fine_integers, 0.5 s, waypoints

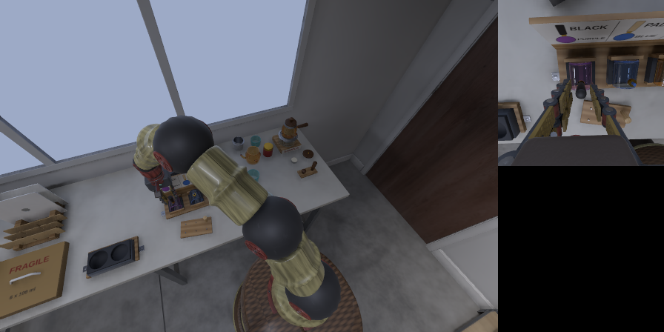R 601 320 967, 0 0 -100, -5 -100 0, 33. Base. Camera 48 167 1807, 55 -25 -80, -41 -91 1
60118,32009,96707,-31405,783,16,3266,0,0,0

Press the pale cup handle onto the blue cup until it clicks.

57985,29675,100707,-31449,647,76,3267,34,-32,-1
